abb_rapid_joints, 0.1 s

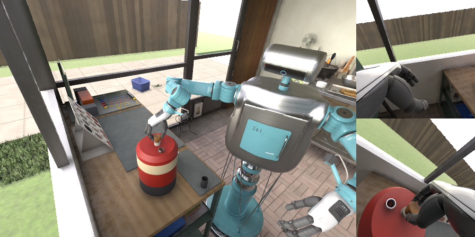R joints 91 77 -71 120 59 -99 81, 451 -425 323, 0 1 -100, 70 -71 0, 25, tips 15 27 124, 21 68 125, 4 66 125. L joints 72 35 -43 96 70 -75 49, 563 102 358, -9 -54 -84, -98 18 0, 50, tips 15 -14 124, 21 -79 125, 4 -79 126. Torso joints 351. Base. Camera 949 -44 832, -73 -41 -55, -51 86 5
T_ROB_R: MoveAbsJ [90.9,76.7,-71.3,119.5,59.0,-99.3,81.4], vmax, fine, tool0;
T_ROB_R: g_MoveTo 25.0;
T_ROB_R: Set_thumb [14.9,26.9,124.0];
T_ROB_R: Set_index [21.2,67.8,125.2];
T_ROB_R: Set_middle [3.7,66.1,124.7];
T_ROB_L: MoveAbsJ [72.3,34.7,-43.3,95.8,70.2,-74.9,48.6], vmax, fine, tool0;
T_ROB_L: g_MoveTo 50.2;
T_ROB_L: Set_thumb [14.9,-14.2,124.4];
T_ROB_L: Set_index [21.2,-79.4,125.1];
T_ROB_L: Set_middle [4.2,-79.3,125.5];
Set_torso [351.1];
Set_base [0.0,0.0,0.0];

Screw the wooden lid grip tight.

T_ROB_R: MoveAbsJ [90.7,78.6,-70.8,120.0,60.1,-95.3,75.9], vmax, fine, tool0;
T_ROB_R: g_MoveTo 24.7;
T_ROB_R: Set_thumb [14.9,25.9,123.9];
T_ROB_R: Set_index [21.2,68.8,125.2];
T_ROB_R: Set_middle [3.7,67.1,124.7];
T_ROB_L: MoveAbsJ [72.3,34.7,-43.3,95.9,70.2,-74.9,48.7], vmax, fine, tool0;
T_ROB_L: g_MoveTo 50.1;
T_ROB_L: Set_thumb [14.9,-14.0,124.4];
T_ROB_L: Set_index [21.1,-79.6,125.5];
T_ROB_L: Set_middle [4.3,-79.4,125.5];
Set_base [0.0,-0.1,0.0];
